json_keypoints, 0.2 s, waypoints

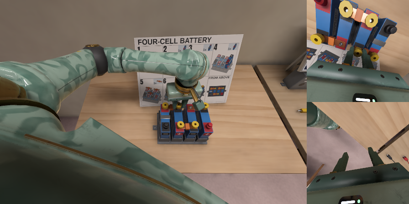R 402 -342 187, 1 0 -100, 100 -7 1, 60. L 394 89 144, 0 0 -100, -61 79 0, 24. Base. Camera 109 35 607, 45 27 -85, 52 -86 0
{"right": {"points": [400.5, -341.2, 306.9, 361.6, -338.6, 186.5, 441.8, -344.6, 187.3]}, "left": {"points": [394.3, 88.8, 264.3, 380.5, 106.2, 144.3, 407.8, 71.1, 144.3]}, "base": [0.0, 0.0, 0.000]}

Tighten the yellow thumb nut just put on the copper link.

{"right": {"points": [400.8, -340.8, 307.0, 361.9, -338.3, 186.6, 442.1, -344.3, 187.4]}, "left": {"points": [395.3, 89.8, 264.9, 393.2, 99.6, 144.9, 396.7, 79.9, 144.9]}, "base": [0.1, 0.1, 0.000]}
